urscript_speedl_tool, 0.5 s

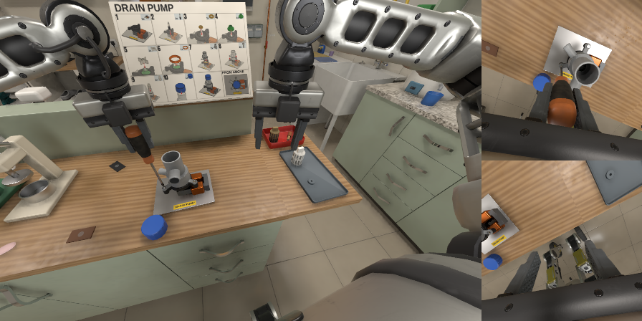R 78 216 279, 0 100 0, 100 0 -7, 68. L -233 232 295, -1 100 2, 91 0 42, 29. Base. Head -20 44. Camera 468, 0 69 72, 100 0 0

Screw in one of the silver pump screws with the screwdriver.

speedl(in_tool([0.000, 0.000, 0.000, 0.00, 0.00, 0.00]), a=5) # right
rq_move(98) # right
speedl(in_tool([-0.004, -0.002, 0.004, 0.05, 0.00, -2.24]), a=5) # left
rq_move(255) # left
set_base([0.000, 0.000, 0.000])
set_head([0.00, 0.00])
